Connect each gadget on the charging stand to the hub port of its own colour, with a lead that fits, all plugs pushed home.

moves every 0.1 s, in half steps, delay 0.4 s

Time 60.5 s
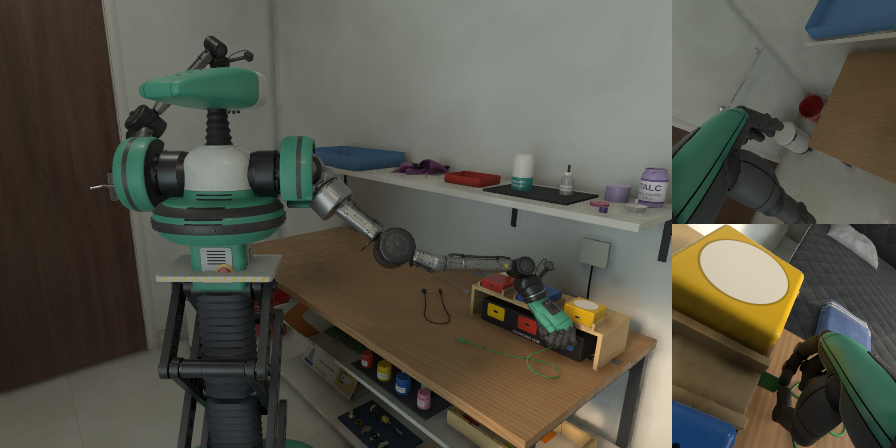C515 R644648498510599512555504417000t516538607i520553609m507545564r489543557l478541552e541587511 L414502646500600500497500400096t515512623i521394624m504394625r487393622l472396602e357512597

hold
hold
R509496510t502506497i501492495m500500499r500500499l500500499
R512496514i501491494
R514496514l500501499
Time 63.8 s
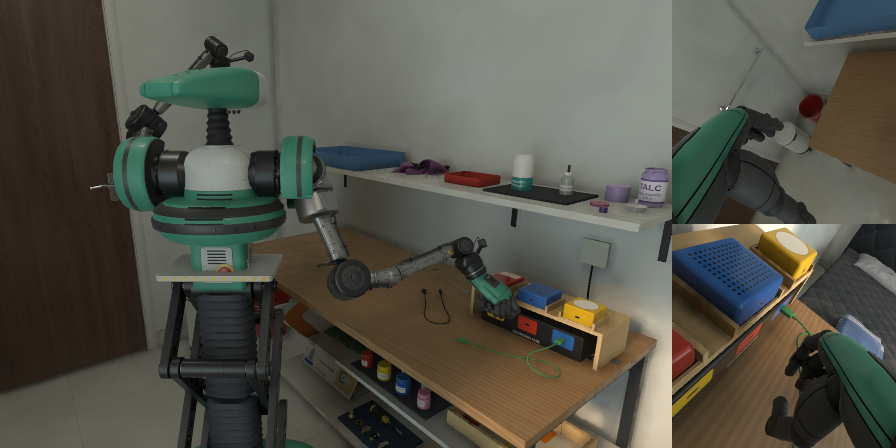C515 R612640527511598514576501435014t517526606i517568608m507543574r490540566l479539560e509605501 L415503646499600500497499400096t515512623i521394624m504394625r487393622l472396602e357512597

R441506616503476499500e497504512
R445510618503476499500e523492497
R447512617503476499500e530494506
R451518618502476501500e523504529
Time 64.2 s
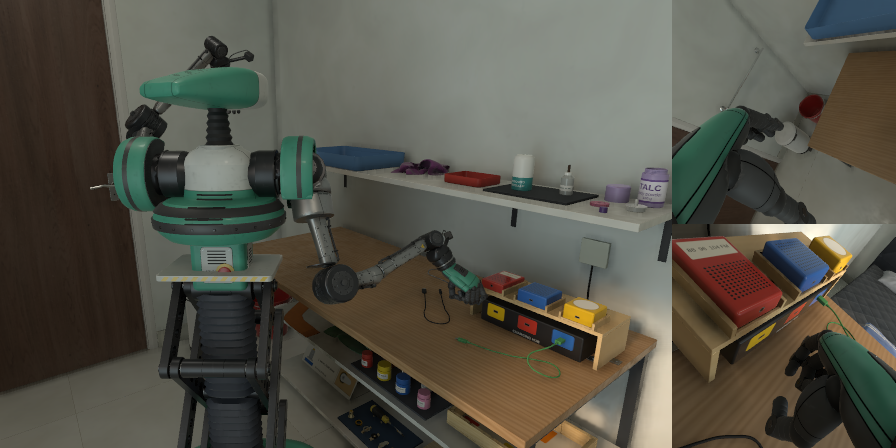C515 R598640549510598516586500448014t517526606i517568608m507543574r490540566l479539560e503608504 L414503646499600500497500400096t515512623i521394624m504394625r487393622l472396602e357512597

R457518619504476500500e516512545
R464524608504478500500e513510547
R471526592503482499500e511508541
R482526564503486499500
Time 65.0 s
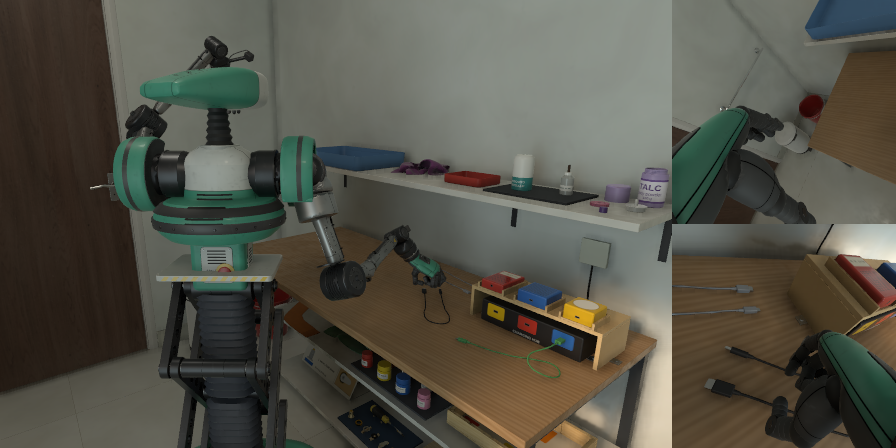C515 R581648592506598521597500475014t517526606i517568608m507543574r490540566l479539560e509609515 L414503646499600500497500400096t515512623i521394624m504394625r487393622l472396602e357512597

hold
R502506505500498500500
R504514512
R505522519
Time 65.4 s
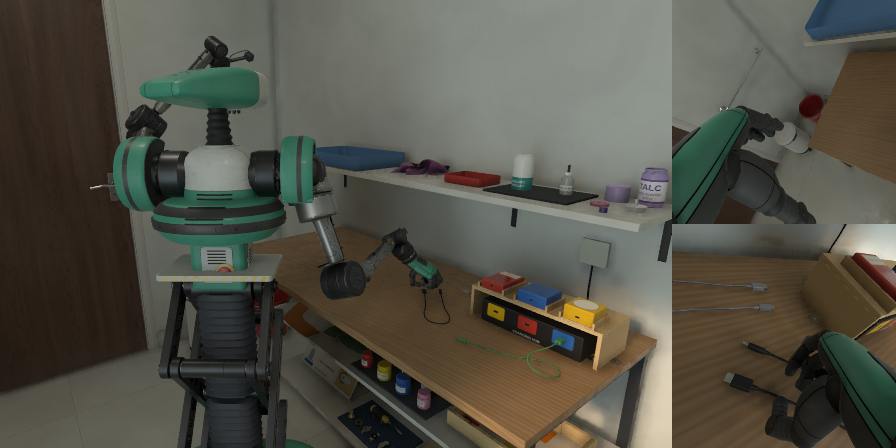C515 R581650594506597522597500476014t517526606i517568608m507543574r490540566l479539560e509610516 L414503646499600500497500400096t515512623i521394624m504394625r487393622l472396602e357512597

R506526522
R506530522500498500500
R504530521
R503526514
R501520507
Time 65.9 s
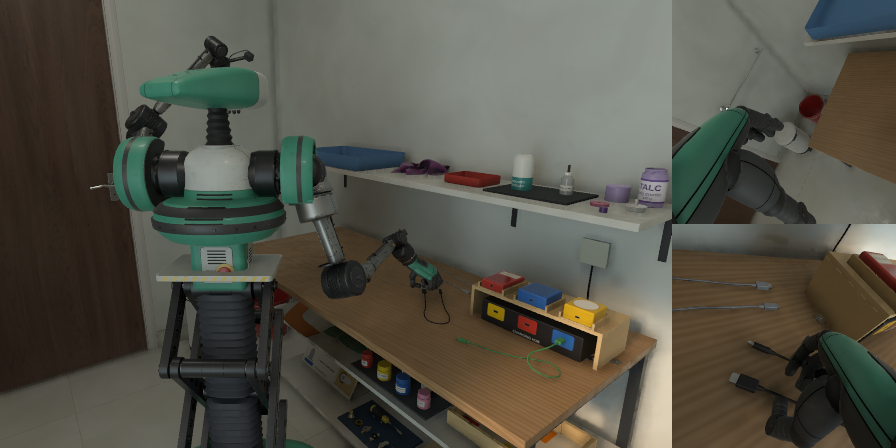C515 R582653596505597522597500477014t517526606i517568608m507543574r490540566l479539560e510610519 L415503646499600500497500400096t515512623i521394624m504394625r487393622l472396602e357512597

hold
R500504500
R498502499
hold
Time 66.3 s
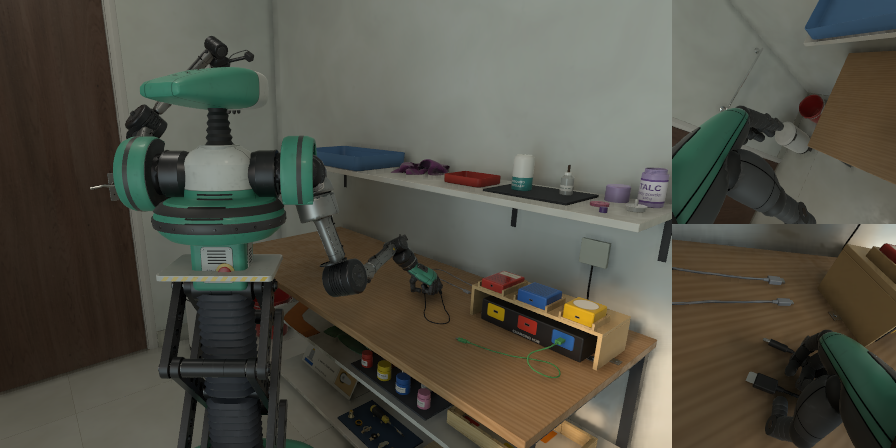C515 R583659600505597522598500478014t517526606i517568608m507543574r490540566l479539560e510610522 L415503646499600500497500400096t515512623i521394624m504394625r487393622l472396602e357512597

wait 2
R498502499500502500500
R496502498t500505500i500495500
hold
Ri500495500
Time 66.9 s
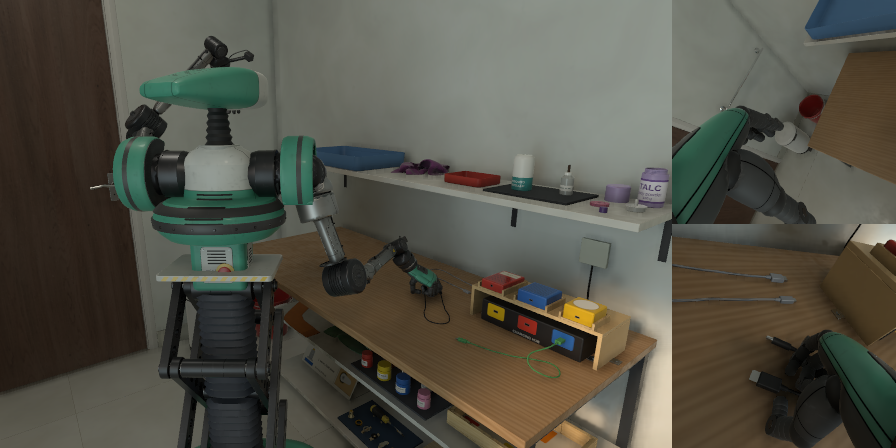C515 R583659600505597522598500478014t517526606i517567608m507543574r490540566l479539560e510610522 L414503646499600500497500400096t515512623i521394624m504394625r487393622l472396602e357512597

Ri501495500
Ri501495500
Rt500502500i501495500
Rt500503500i500495500
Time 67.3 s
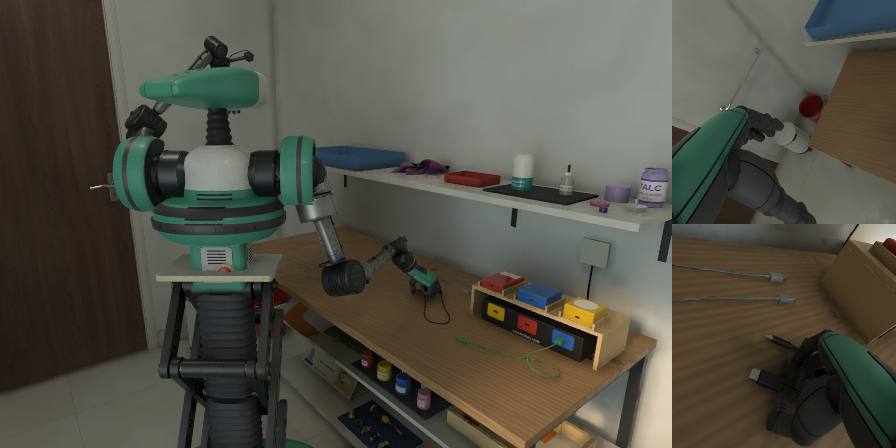C515 R582659600505597522597500477007t517530606i518563608m507543574r490540566l479539560e509611522 L414503646500600500497500400096t515512623i521394624m504394625r487393622l472396602e357512597

Rt500504500i500495500
Rt500504500i500496500
Rt500499500i500499500
Rt500503499i500497499m500500499r500500499l500500499
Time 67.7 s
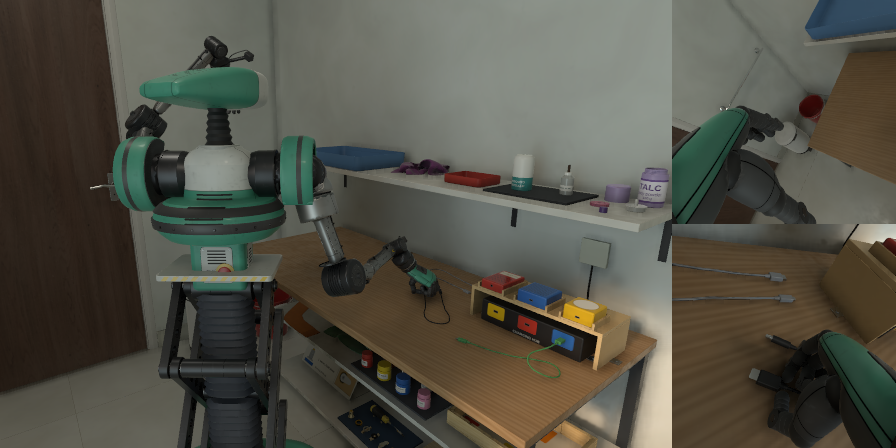C515 R582659600505597522597500477002t518533606i519557608m507543574r490540566l479539560e509611522 L414503646499600500497500400096t515512623i521394624m504394625r487393622l472396602e357512597

Rt500505498i501495497m500500497r500500497l500500497
Rm500500497l501500497
Rm500500497r500500497
Rm500500497r500500497l501501498
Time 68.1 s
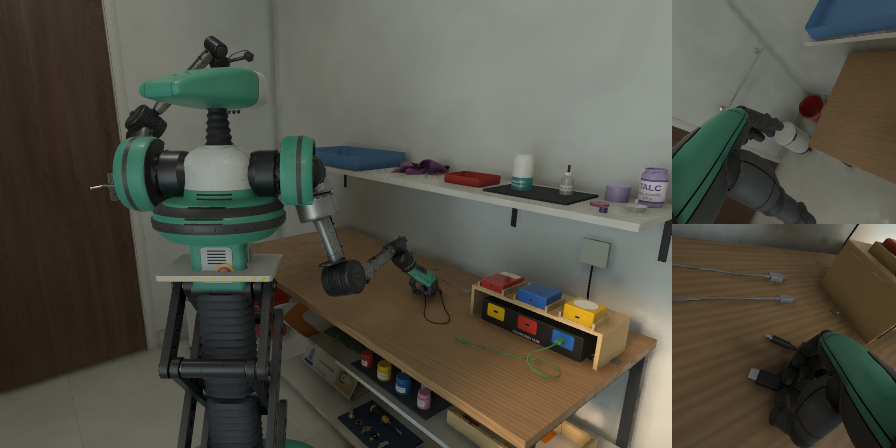C515 R582659600505597522597500477001t518533606i519555608m507543573r490540566l479539559e509611522 L414503646499600500497500400096t515512623i521394624m504394625r487393622l472396602e357512597

Rm500500497l500500498
Rm500500497r500500497l500500498
Ri500498500m500500497l500500498
R502494501r500501498l500501498
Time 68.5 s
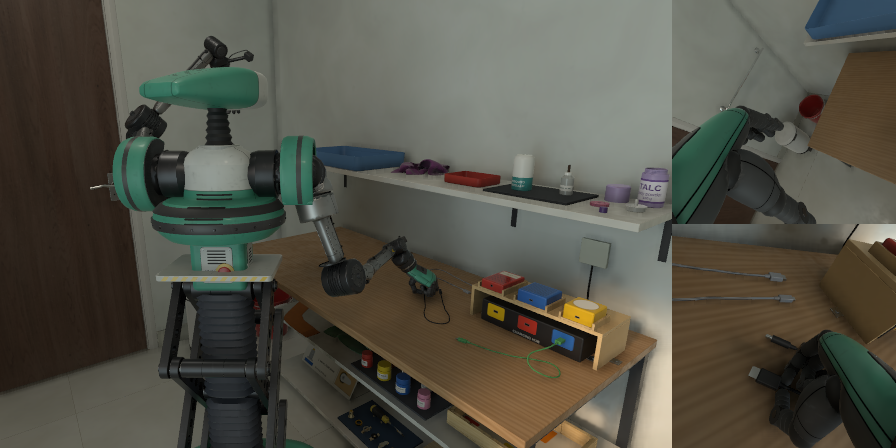C515 R582659600505597522597500477000t518535606i519553607m507543569r490540562l479539556e509611522 L414503646500600500497500400096t515512623i521394624m504394625r487393622l472396602e357512597

R501486498m500501499
R504472491500504500500t501503499i501497499r500502499
R505460476499508502500t501504498i501496498m500501499l500501499
R514450450499514502500t500503499r499501499
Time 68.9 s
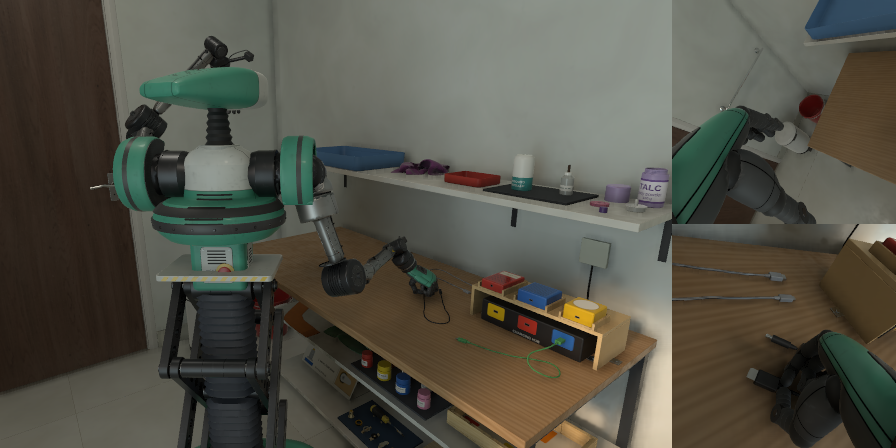C515 R582659600505597522597500477000t517536606i519552607m507544566r490540559l479540553e509611522 L414503646499600500497500400096t515512623i521394624m504394625r487393622l472396602e357512597

R522446420500520500500i500499500
R529450397498526499500i500499500m500500501r499500500l500500501
R530458391497528501500t500503499i500498499r500500501e491492453
R522476425i500497498r500501500
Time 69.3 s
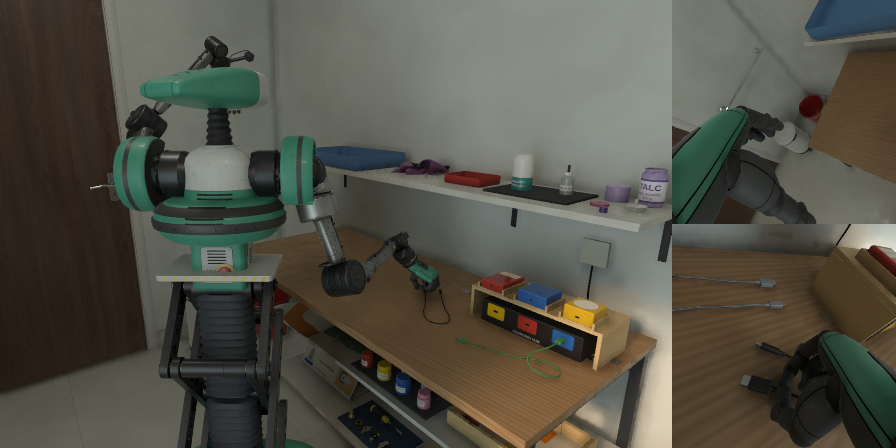C515 R584652595506598521596500472000t518538605i520550606m507545565r490542558l478541552e509610520 L415503646499600500497499400096t515512623i521394624m504394625r487393622l472396602e357512597

R510490470500508500500t501504499m500500499r500501499l501500499
R501500498i501496498m500500498r500501498
Rt501503499i501497499l500501498
Rt500501500i500499500m499500500r501500500l501500500
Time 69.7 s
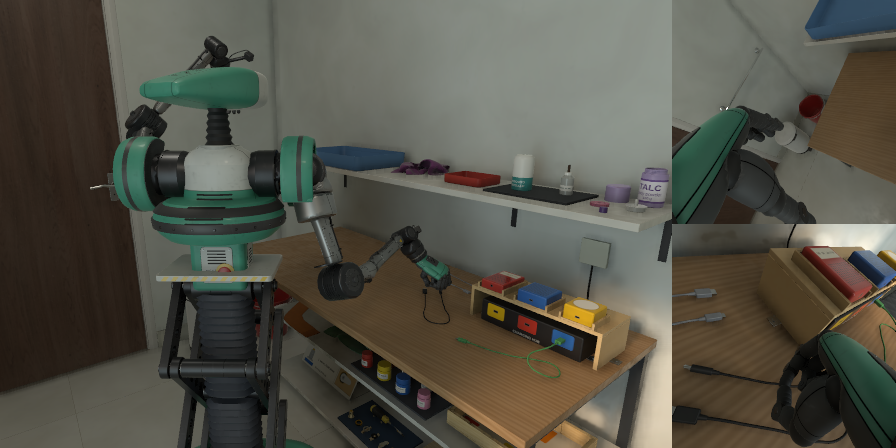C515 R589644576509598520590500457000t517539605i519550607m507545565r490542558l478541553e507609511 L415503646499600500497500400096t515512623i521394624m504394625r487393622l472396602e357512597

R500500500m500500502r500499502l500499502
Rm500499503l501499502
R494500508500498500500t500499500i500501500m500499503
R489502521500496500500t500494501i499509501m500499505r500498503l500500503
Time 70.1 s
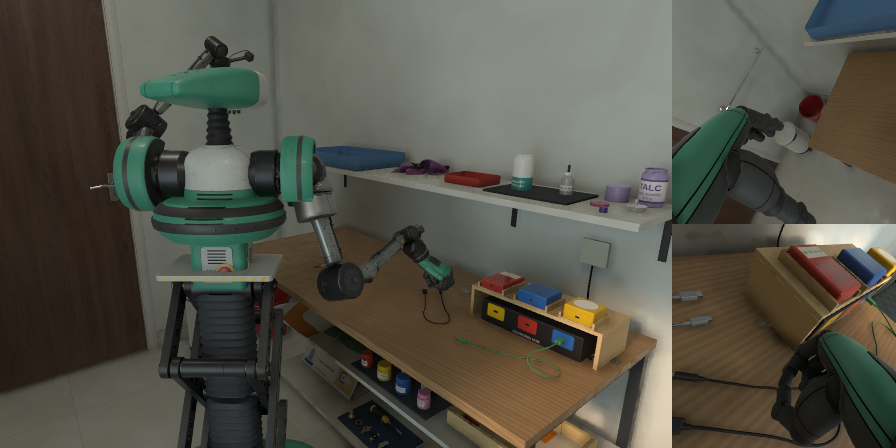C515 R589644576509598520590500456000t518539606i520550607m507545564r490543557l478542551e507609511 L414503646499600499497499400096t515512623i521394624m504394625r487393622l472396602e357512597

R480506539500488500500t500489500i498515500m500500504r500497504l500499503
R472512553500480500500t500489501i498514500m500500503r500499506
R469518559503476499500t500493501m500500502r500501504l500500502
R473520556503476499500t500497500m500500504r500501503l500500502
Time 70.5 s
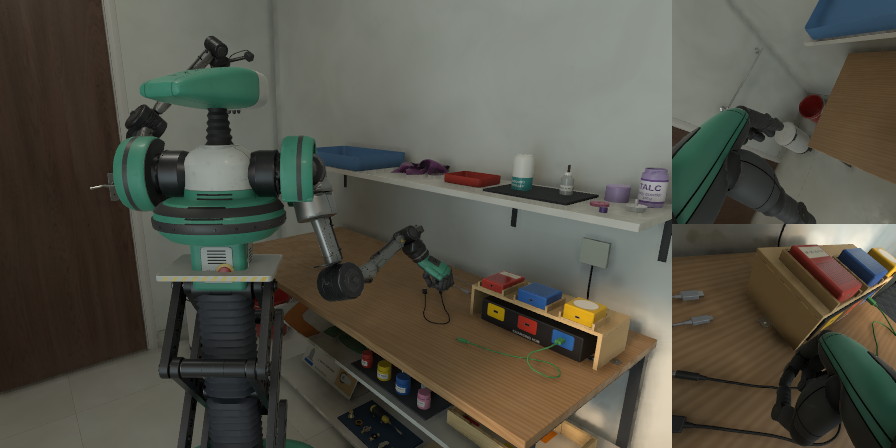C515 R588644578509598520591500457000t517537606i519553608m507543568r490541560l479541554e507609512 L415503646499600500497500400096t515512623i521394624m504394625r487393622l472396602e357512597

R482518543502482501500
R492514529500490500500l500500501
R498508516500496500500l500500501
hold
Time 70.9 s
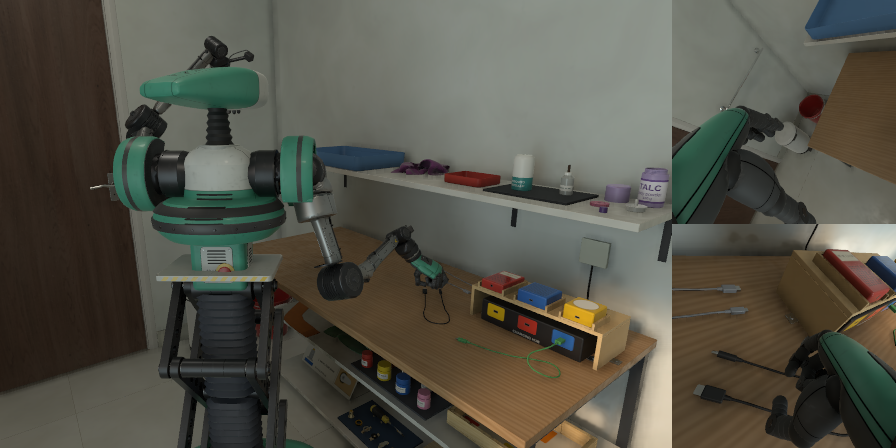C515 R582647588507597521596500471014t517526607i517567608m507543572r490540565l478540557e507610514 L414503646499600500497500400096t515512623i521394624m504394625r487393622l472396602e357512597

hold
R501500498l501499501
hold
R500502500
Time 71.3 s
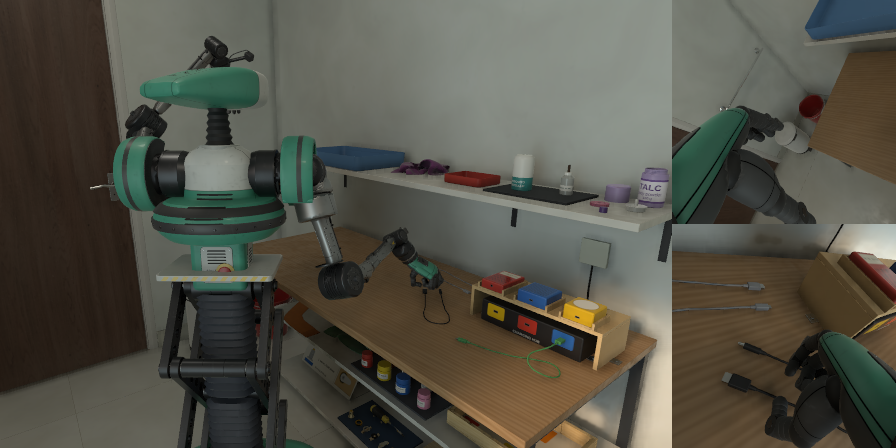C515 R581649593505597522597500476014t518526606i517567608m507543574r490540566l478540559e507610516 L415503646499600500497500400096t515512623i521394624m504394625r487393622l472396602e357512597

R501508509e507498503
R502518516
R504524521
R505530524500502500500
R505530524
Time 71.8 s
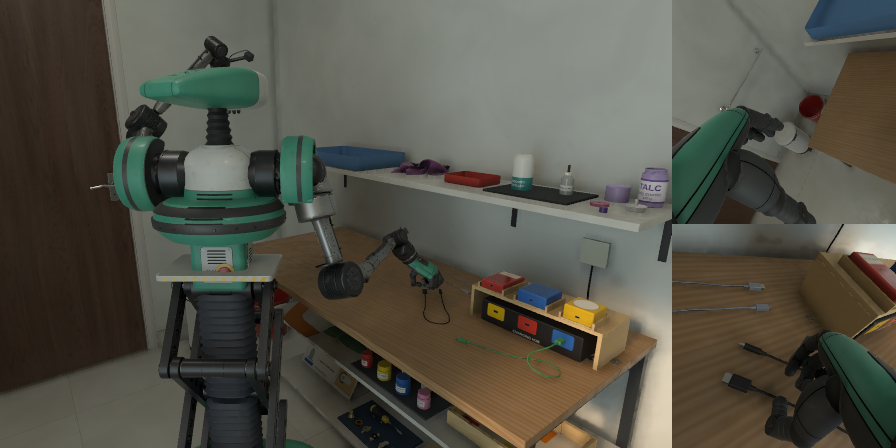C515 R581650593505597522597500476014t518526606i517567608m507543574r490540566l479539560e508610516 L415503646499600500497500400096t515512623i521394624m504394625r487393622l472396602e357512597

R504530521
R503524514
R501518507
hold
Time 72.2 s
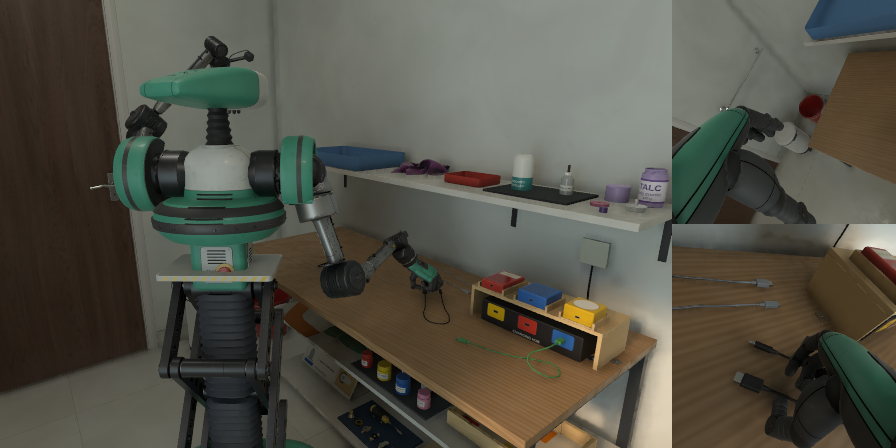C515 R582655597506597522597500475014t518526606i517567608m507543574r490540566l479539560e509611521 L415503646499600500497500400096t515512623i521394624m504394625r487393622l472396602e357512597

hold
hold
hold
R498504499500502500500
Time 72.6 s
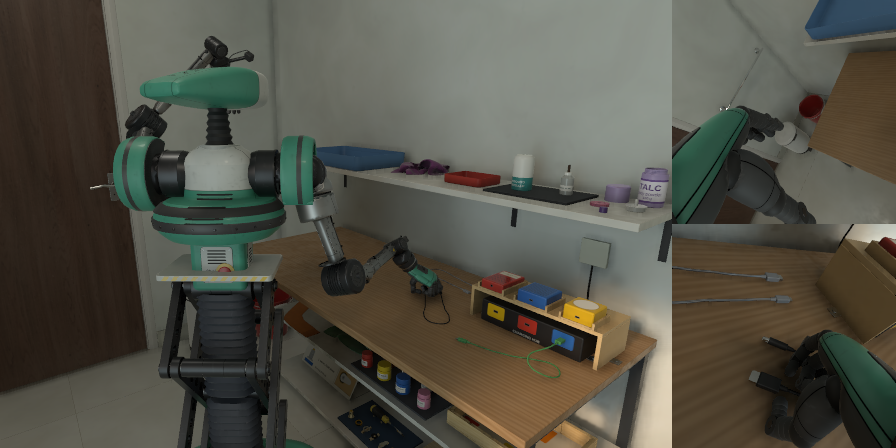C515 R583659600506597522597500475014t517526606i517567607m507543574r490540566l479539560e509611523 L414503646499600500497500400096t515512623i521394624m504394625r487393622l472396602e357512597

Rt500501500i500499500
R496502498500502500500t500505500i501495500
hold
Ri501496500
Ri500496500
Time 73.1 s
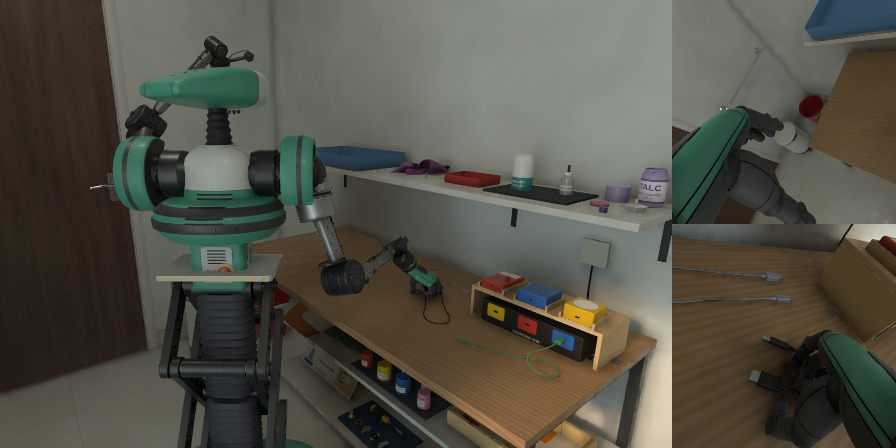C515 R583659600506597522597500474013t518527606i517567607m507543574r490540566l479539560e509611523 L414503646500600500497500400096t515512623i521394624m504394625r487393622l472396602e357512597

Rt500502501i500496501
Rt500502501i500496501
Rt500503500i501495500
Rt500504500i501495500
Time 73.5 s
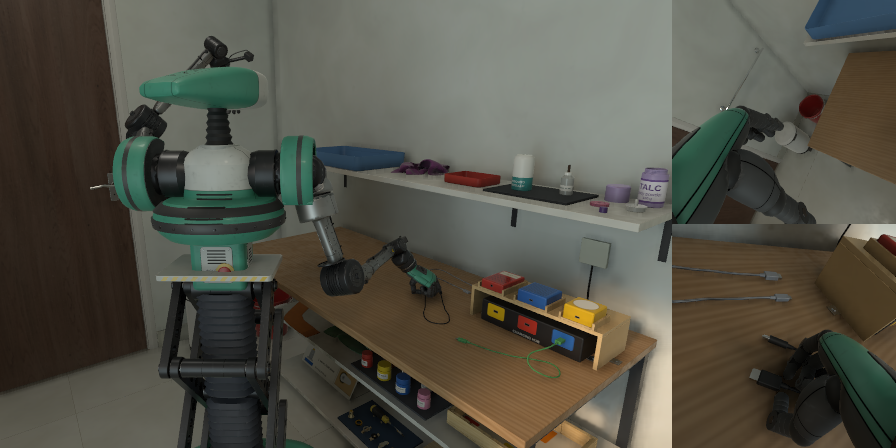C515 R582659599506597522596500474006t518531606i518561607m507543574r490540566l479539560e508611523 L414503646499600500497500400096t515512623i521394624m504394625r487393622l472396602e357512597

Rt500504500i501495500
Rt500499500i499500500
Rt500502498i500497498m500500499r500500499l500500499
Rt500505498i501495497m500500497r500500497l500500497
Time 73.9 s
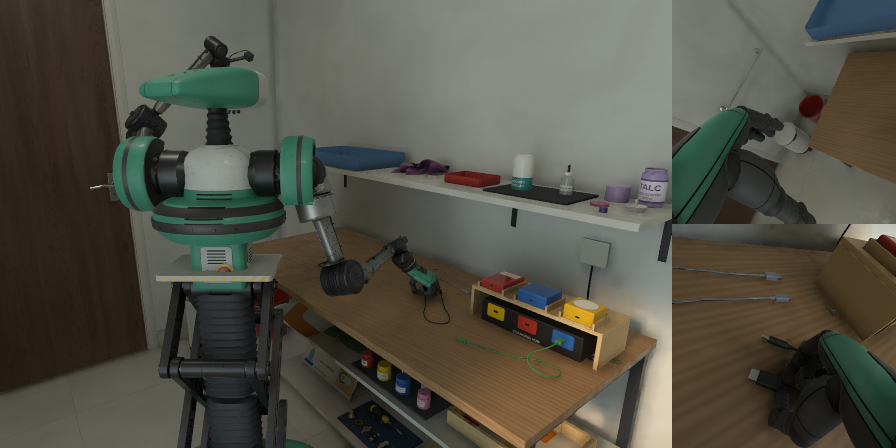C515 R583659599506597522596500474001t518534606i519556608m507543574r490540566l479539560e508611523 L414503646499600500497500400096t515512623i521394624m504394625r487393622l472396602e357512597

Rt500505498l501500497
Rm500500497r500500497
Rm500500497r500500497l501501497
Rt500505498i500495498m500500497r500500497
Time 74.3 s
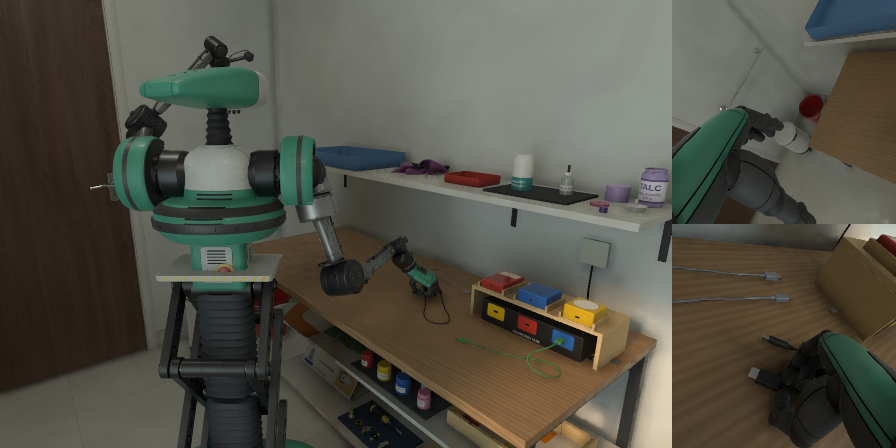C515 R583659599506597522596500474000t518534606i519554607m507544572r490540564l479539558e508611523 L414503646499600500497500400096t515512623i521394624m504394625r487393622l472396602e357512597

hold
Rt500506497i501494497m500500497r500500497l500500498
R501502498t500507497i501493497m500500497l500500498
Rm500500497r500501497
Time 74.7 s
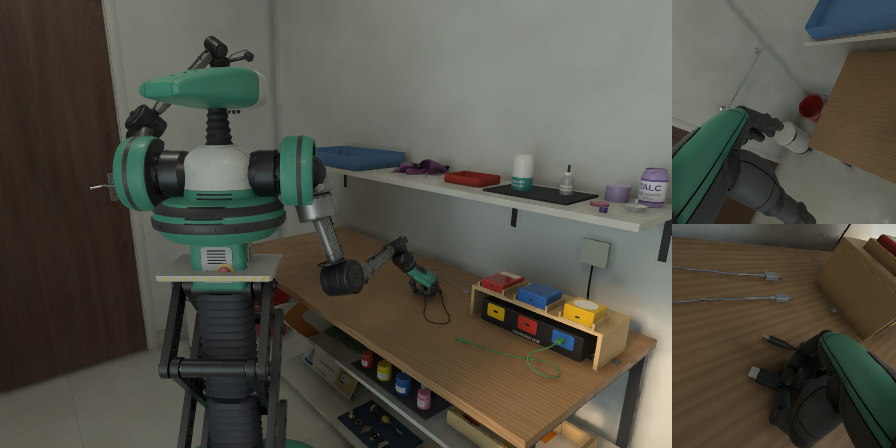C515 R582659599506597522596500474000t518534606i519554607m507544569r490540561l479540555e508611523 L414503646500600500497500400096t515512623i521394624m504394625r487393622l472396602e357512597

Rm500500497l500501499
Rt500505498i500497498m500501498l500501499
Ri501496498m500501498r499501499
Rt500506497i501495497l500501499
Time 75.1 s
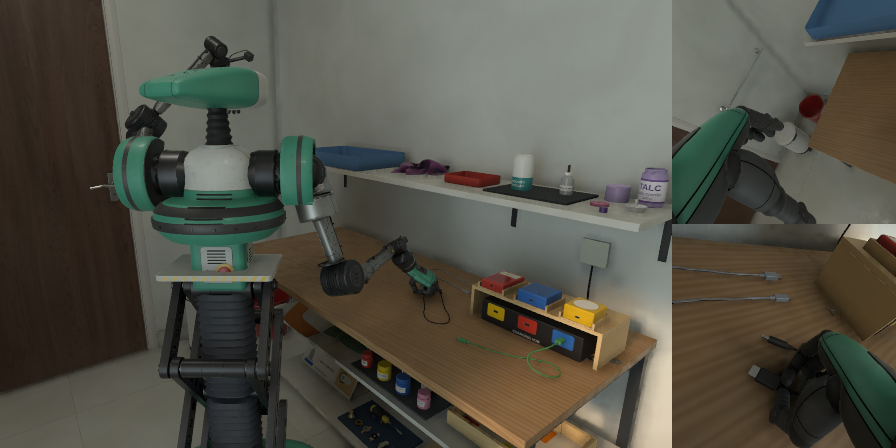C515 R583659599506597522596500474000t518536606i519552607m507544566r490540558l479540552e508611523 L414503646499600500497500400096t515512623i521394624m504394625r487393622l472396602e357512597

Rt500507497r500501499
Rr500502499
hold
R500500500i501494497
R500498500
R500494500
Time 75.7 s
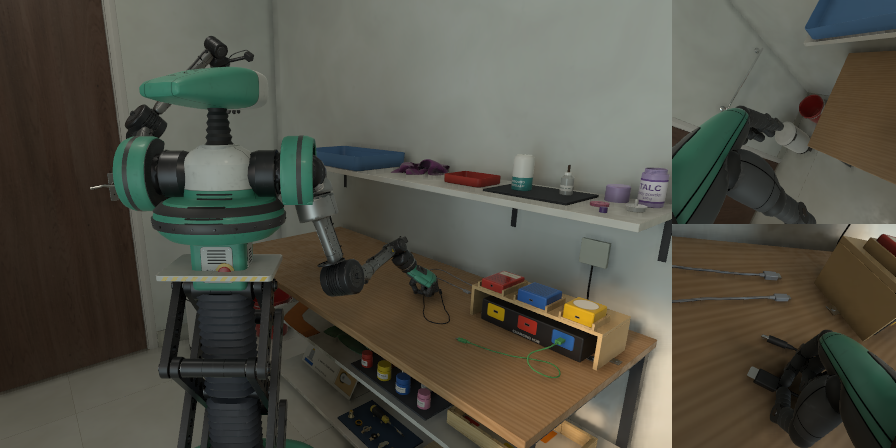C515 R583659599506597522596500474000t518537606i519552607m507545563r490543556l478542551e508611523 L414503646499600500497500400096t515512623i521394624m504394625r487393622l472396602e357512597

R501488498t501505498i501496498
R501478492500502500500t500503499i500497499
R506466481500506500500m500500501r500500501l500500501
R512462455500512500500t500504498m500500502
R520462426499520502500i501496498r500499501l501499501
R526468400497524501500
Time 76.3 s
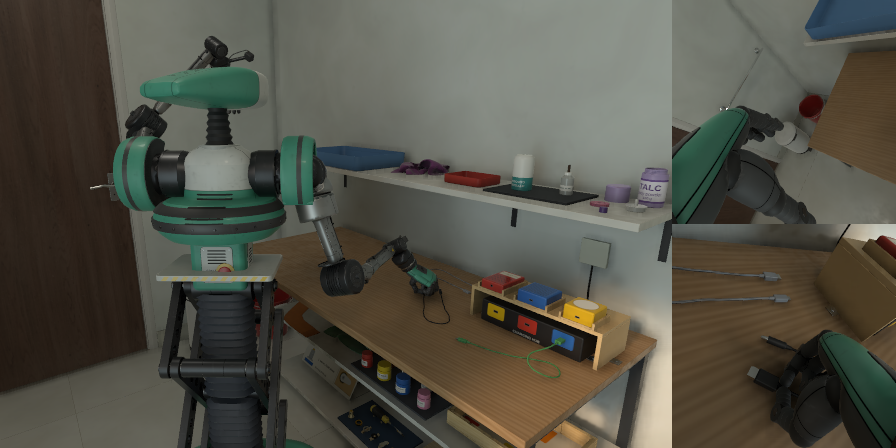C515 R583658599506597522596500474000t518537606i519552607m507545563r490543556l478542551e508611522 L415503646499600500497500400096t515512623i521394624m504394625r487393622l472396602e357512597

R531474387497526501500t501505498e490492450
R534482382498526499500i501495497e505482435
R534488382497528501500t500504498i500496497m500500499r500501499e509478432
R535490383497528501500r500501500e501480444
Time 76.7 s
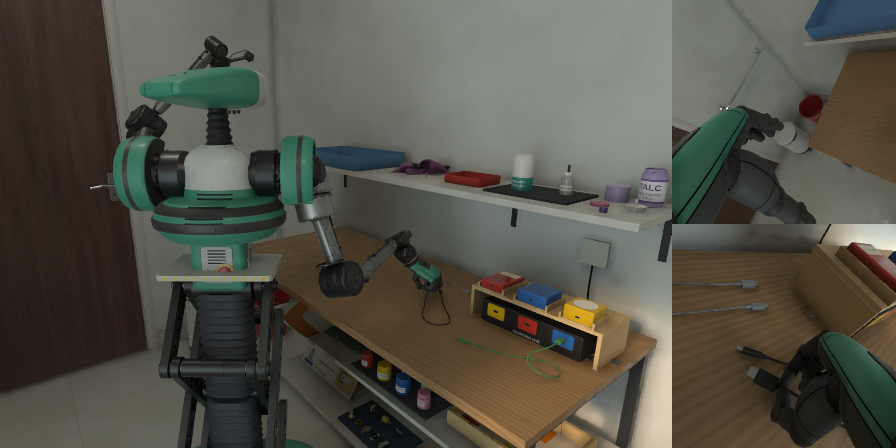C515 R585651588508597521593500464000t517537606i519552608m507545564r490542557l478541552e507611517 L414503646499600500497499400096t515512623i521394624m504394625r487393622l472396602e357512597

R537492383499526502500i501496498m499500500e496482451
R538496382499526502500r500500501e503472445
R538500382497526501500e505474450
R540498382498526499500e502480464
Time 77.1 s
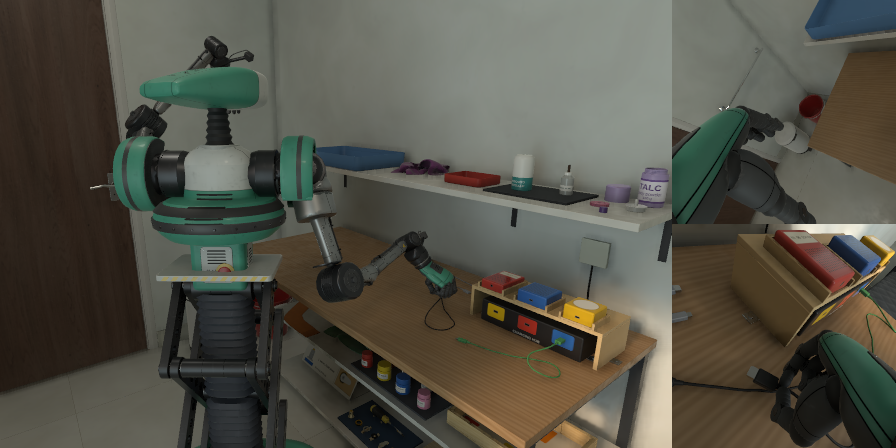C515 R592647565511598518585500448000t517537606i519552608m507545564r490542557l479541552e507607504 L414503646499600500497500400096t515512623i521394624m504394625r487393622l472396602e357512597

R542502383497526501500e499488476
R543504386497528501500e505488483
R546504389497528501500e514488488
R548508399498528499500e519490495
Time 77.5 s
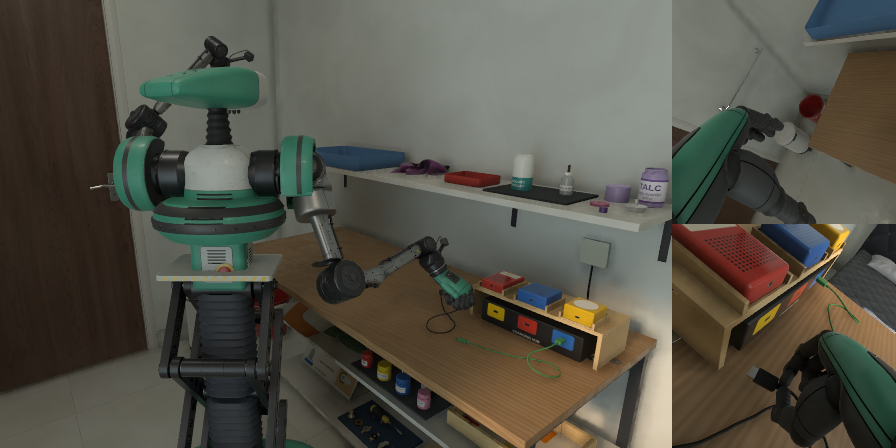C515 R600646538514598515573500432000t517537606i519552608m506545564r490543558l479541552e507602495 L415503646499600500497500400096t515512623i521394624m504394625r487393622l472396602e357512597

R549510414498526499500t501505498i501495497
R543510444498520499500r500500499
R533508473498512499500t501506497i501494496m501500499l500501499
R522504494t501507496i501493495r499500498
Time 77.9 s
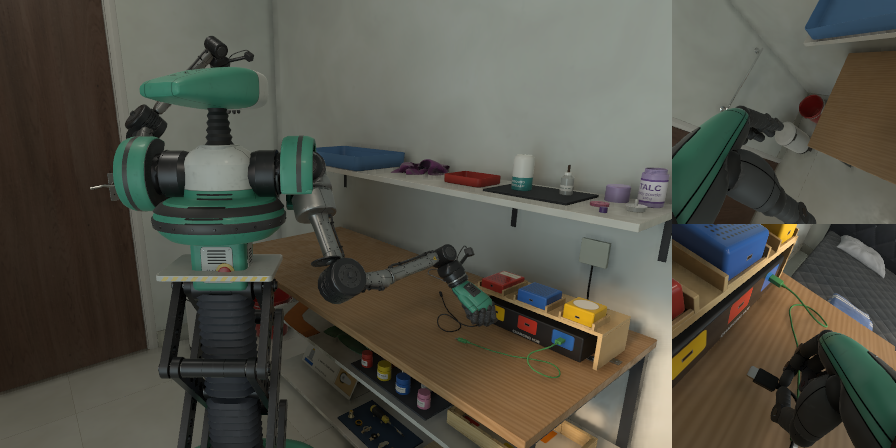C515 R609647516515598512559500419000t517537606i519552608m506545564r490543558l479541552e509600492 L414503646500600500497500400096t515512623i521394624m504394625r487393622l472396602e357512597

R508502501500502500500t500506497i500494496
Rt500504498i499496497
R498500499m500500501r500500501l500500501
hold
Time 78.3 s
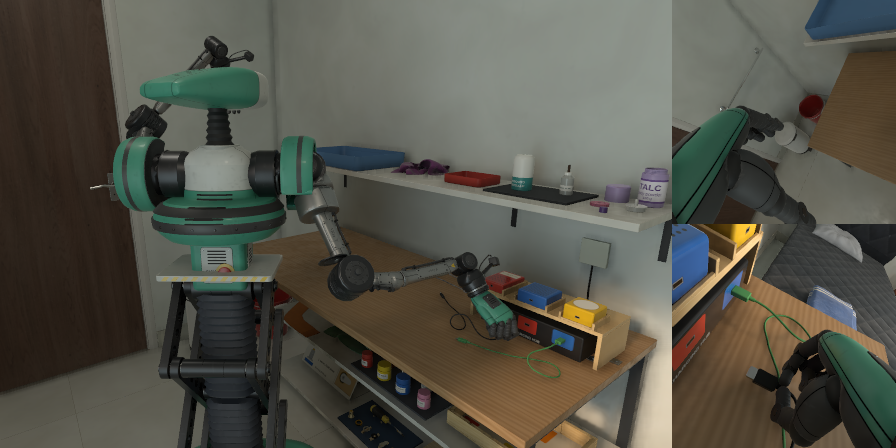C515 R616649508516598510551500414000t518537606i520552609m506545564r490543557l479541551e514599495 L415503646499600500497500400096t515512623i521394624m504394625r487393622l472396602e357512597

hold
R510498506501496503500
R523498514503492508500i501496498m500500501r500500501l501499501
R535496521506488511500t501503498i501497498m500500502
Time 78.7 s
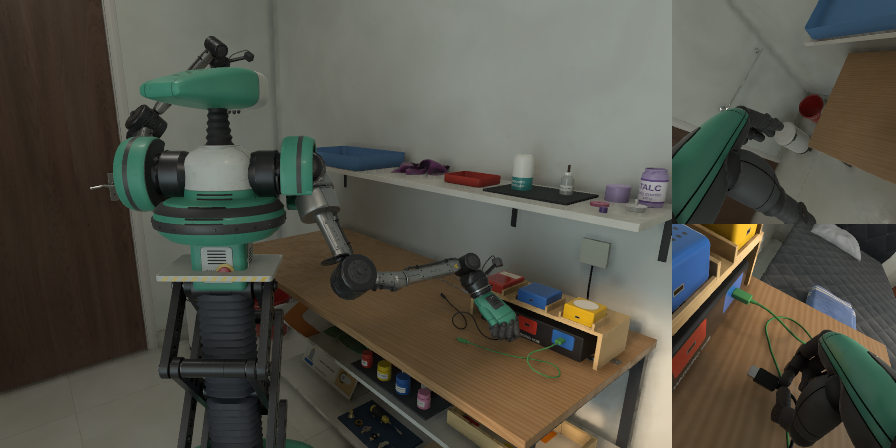C515 R616649508516598510550500413000t517537606i519552608m507545564r490542557l478542552e515599495 L414503646499600500497500400096t515512623i521394624m504394625r487393622l472396602e357512597

R541494526508488512500r500499502l501499502
R541494526509488510500m500499502
R538496522505490509500t500503499
R528498516502494505500r500500501
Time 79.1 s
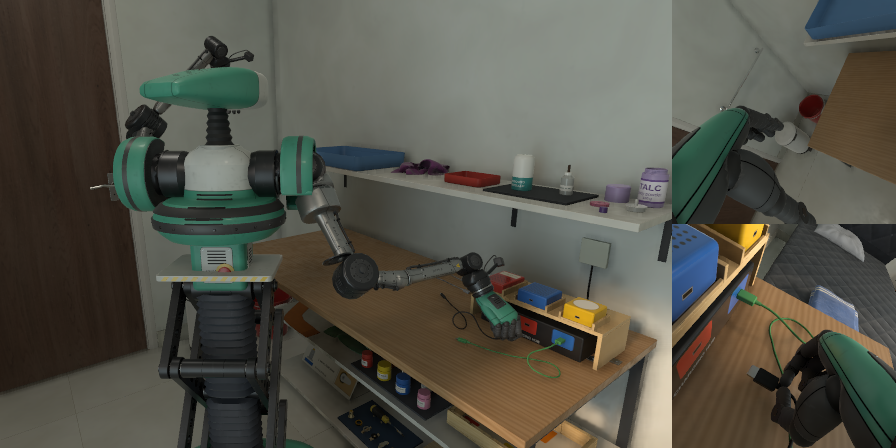C515 R619649510513598512553503415000t517537606i519552608m507545565r490542558l478541552e519598497 L414503646500600500497500400096t515512623i521394624m504394625r487393622l472396602e357512597

R519498512501498503500
R510498508
R507498505
hold
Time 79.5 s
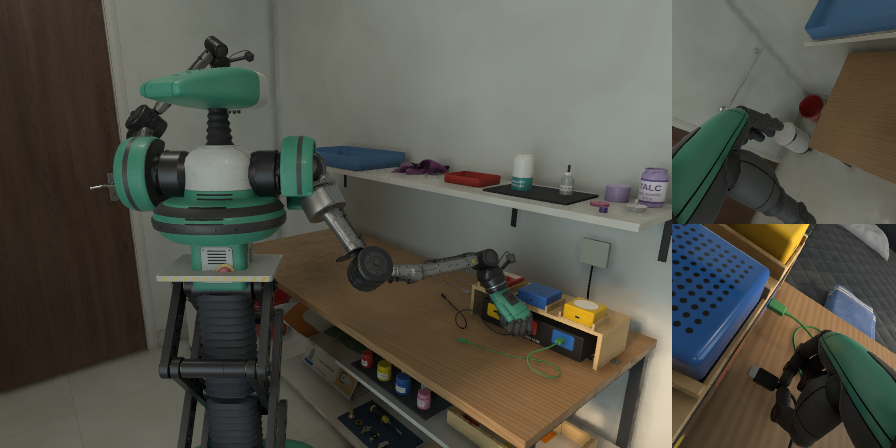C515 R626649515504598517559511420000t518537606i520552608m507544567r490542560l479540554e527595501 L415503646499600500497500400096t515512623i521394624m504394625r487393622l472396602e357512597

hold
hold
hold
hold
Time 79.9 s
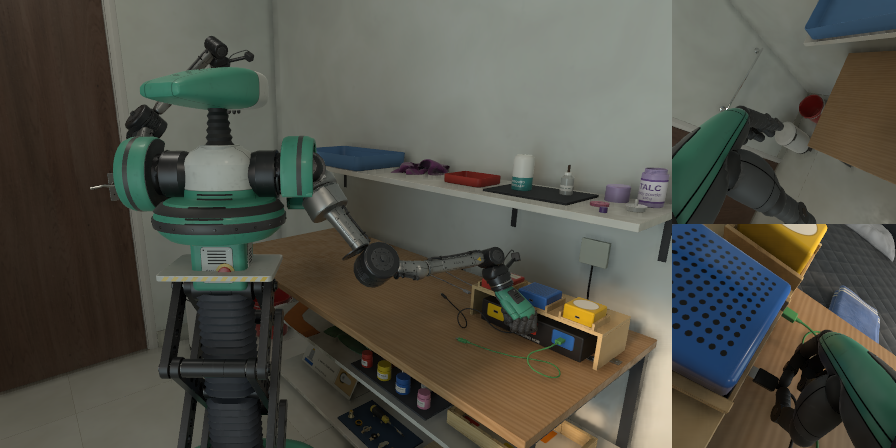C515 R628649517504598518559512420000t517537606i520552608m507544567r490542560l479540554e529594503 L415503646499600500497500400096t515512623i521394624m504394625r487393622l472396602e357512597

R502498501
R504498502
hold
R503500503
R503500503
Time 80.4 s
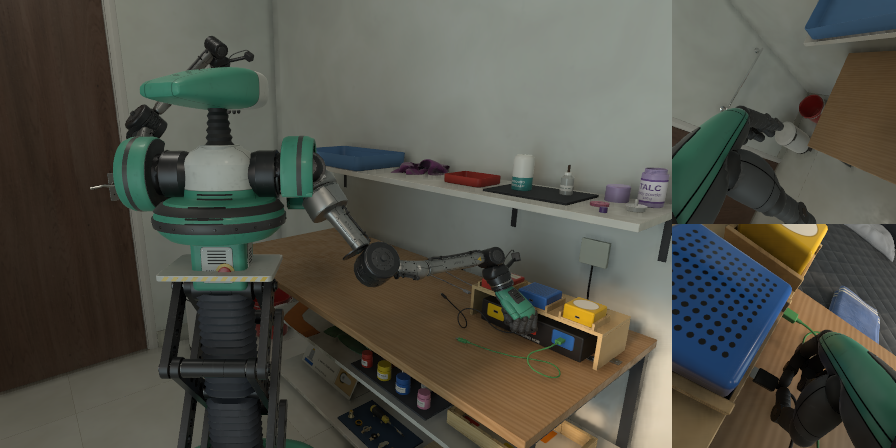C515 R629648517504598518559512420000t517537606i520552608m507544567r490542560l479540554e529594503 L415503646499600500497500400096t515512623i521394624m504394625r487393622l472396602e357512597

R505498504
hold
R504498506
R504498506
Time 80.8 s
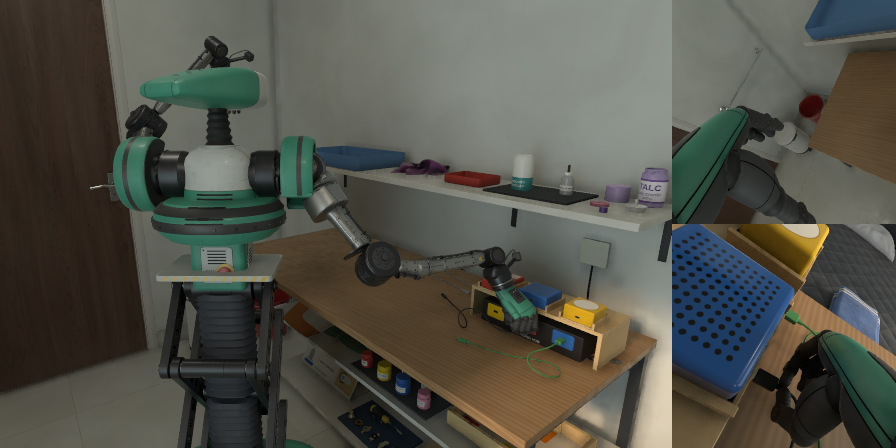C515 R629649517504598517559512420000t517537607i520552608m507544567r490542560l479540554e530594503 L415503646499600500497500400096t515512623i521394624m504394625r487393622l472396602e357512597

R504498506t501504498
R504498506i500496498r500500499
R504500506t501505498m500501499r500500498l500500499
Rt501505497i501495497m500501498l500501498
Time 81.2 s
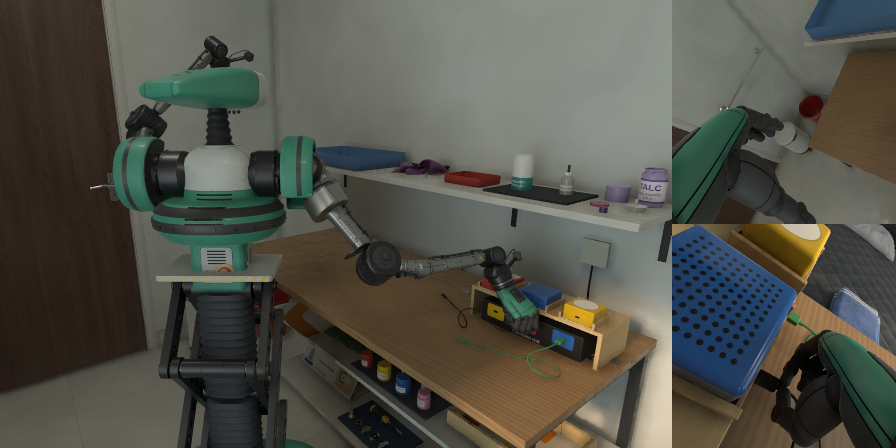C515 R630648518504598518559512420000t517537607i519552608m507544567r490542560l479540554e531594504 L414503646499600500497500400096t515512623i521394624m504394625r487393622l472396602e357512597

Rr500501498
Rm500500498r500501498
hold
hold
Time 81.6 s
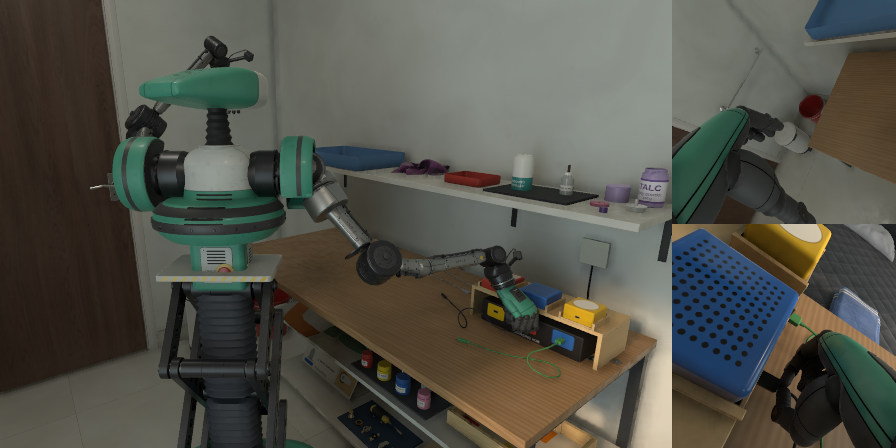C515 R630648518504598518559512420000t517537606i519553609m507545566r490542558l478541553e531593504 L414503646500600500497500400096t515512623i521394624m504394625r487393622l472396602e357512597

R503500508502498501500
hold
R505500509502500501500
R505500509
R504500510
R506498511496498498500
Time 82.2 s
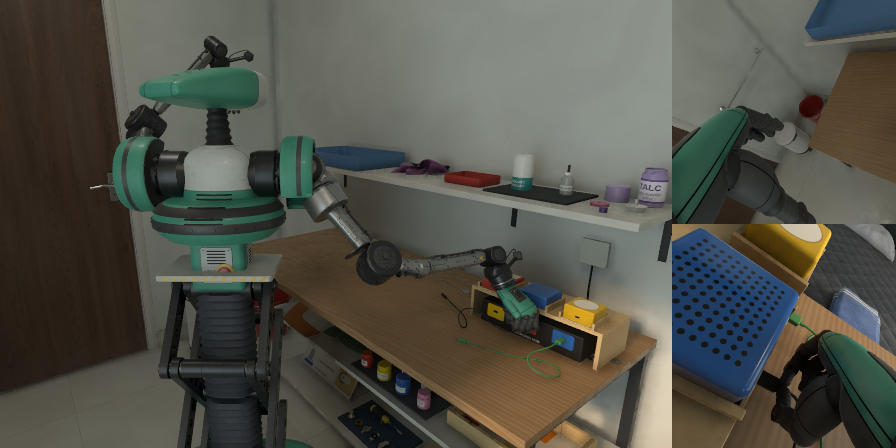C515 R630648518504598518559513420000t517537606i519553608m507544564r490543557l478541552e531594504 L414503646500600500497500400096t515512623i521394624m504394625r487393622l472396602e357512597

R506498511495498496500
hold
R507500509
R507500509
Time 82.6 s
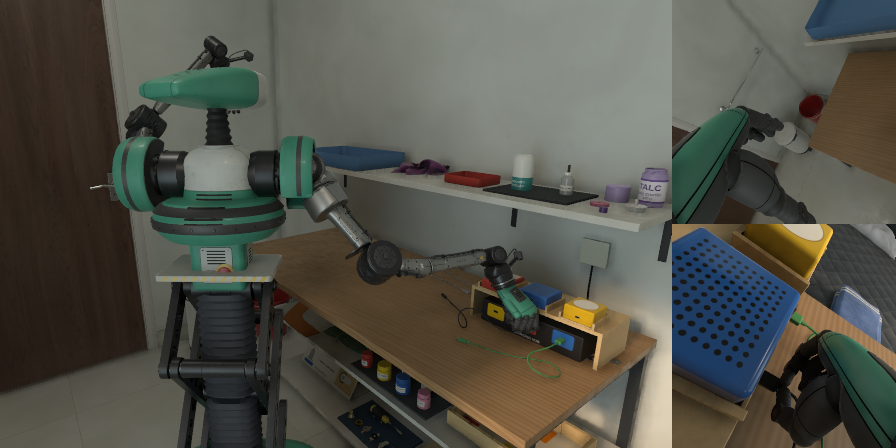C515 R630648518503598518558513420000t517537606i519553608m507544564r490543557l478541552e531593504 L414502646500600500497500400096t515512623i521394624m504394625r487393622l472396602e357512597

hold
hold
R508500512t501506497i501493496m500501499l500500499
R510500513r500500499
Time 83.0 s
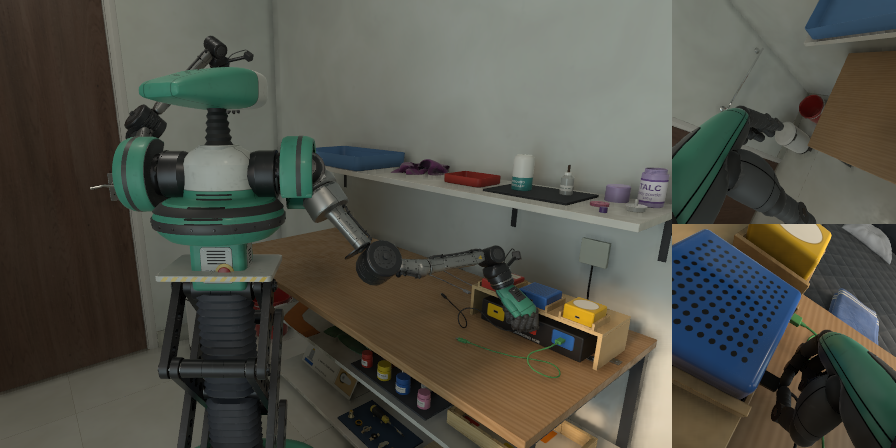C515 R630648518505599516559510420000t517537606i519553608m507544564r490543557l478541552e531594504 L414502646500600500497500400096t515512623i521394624m504394625r487393622l472396602e357512597

R512500514
R512498514
R512500514
R511498515
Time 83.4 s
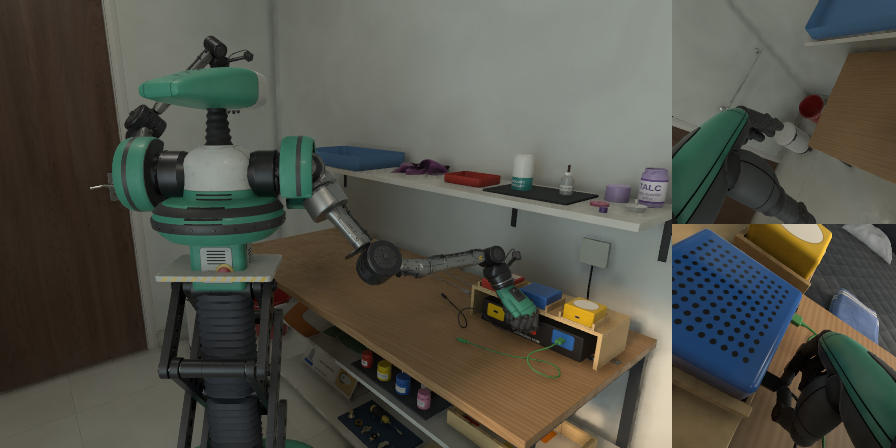C515 R630648519505599516559510420000t517537606i519553608m507545563r490543557l478541551e531594505 L414502646500600500497500400096t515512623i521394624m504394625r487393622l472396602e357512597

R511498515
R511498515
hold
R511500515
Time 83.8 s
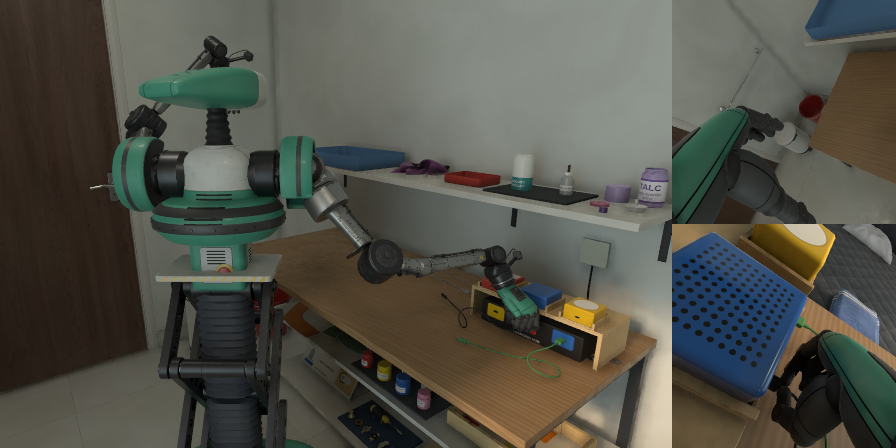C515 R631648519505599516559510420000t517537606i519553608m507545563r490543556l478541551e532593505 L414502646500600500497500400096t515512623i521394624m504394625r487393622l472396602e357512597

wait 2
R508500512t501503499i501496498
R504500510t500499500i500499500
R502500510i500501500
R501500507t500498500i500502500
R500500506t500497500i500502500
R500500504t500496500i500502500e502494494
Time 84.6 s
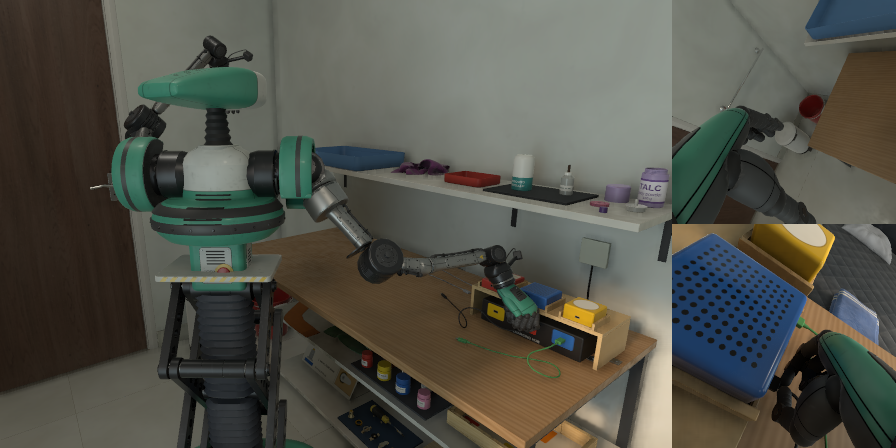C515 R631648519505599516559510420000t517538606i519554609m507545563r490543556l478541551e532593505 L414502645500600500497500400096t515512623i521394624m504394625r487393622l472396602e357512597

R501496503t500492502i499510499m500499504r500499502l500500502
R498490499t500491502i498513499m499500506r500498506l500499503
R490482494500494500500t501494501i499512498m499500506l501498506
R477476486500484500500t501498499i500504499m500500505
